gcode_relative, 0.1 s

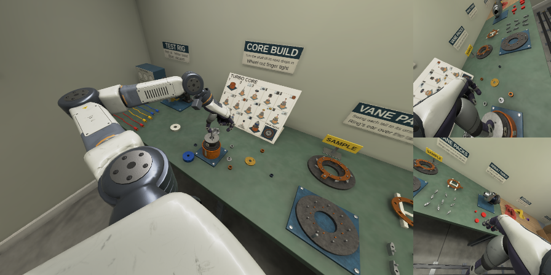R 342 -523 1175, 0 0 -100, 100 0 0, 96, tips 15 -12 123, 21 106 124, 4 106 125, -13 107 122, -28 104 102. L 384 414 1046, -1 -2 -100, -85 53 0, 41, tips 15 -7 121, 15 -83 117, 6 -44 75, -10 -41 66, -21 -39 59. Base. Head 57 43. Camera 95 69 1426, 40 61 -69, 84 -54 0

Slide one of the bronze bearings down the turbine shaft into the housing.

T2 G91 G1 X1.8 Y-12.4 Z-11.5 A-1.1 B0.6 C3.4 S27.9
T2 M100 (thumb) 0.6 -3.1 -1.5
T2 M100 (index) 0.6 3.2 -0.2
